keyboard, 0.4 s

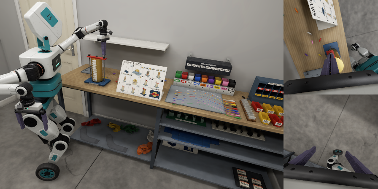R -601 712 848, 0 100 0, -100 0 1, 128. L -322 440 1620, -1 100 0, -40 0 -92, 3. Base. Camera 750, 3 46 89, 100 -7 0

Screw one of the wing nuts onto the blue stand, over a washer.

L> z36
